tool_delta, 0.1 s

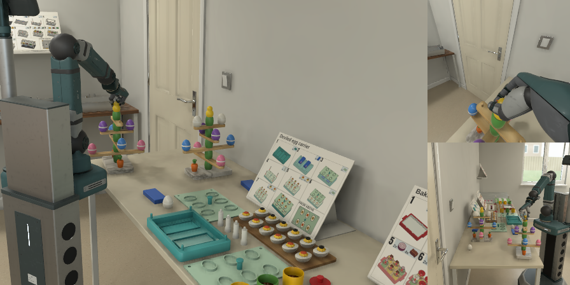R -442 447 2171, -36 83 42, 74 -1 67, 0, tips 24 41 122, 17 57 123, 6 46 62. Base. Camera 745, 1 27 96, 100 -3 0

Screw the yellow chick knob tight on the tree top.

R497499502501499500506t498489501i500510501m499500502 B500500500
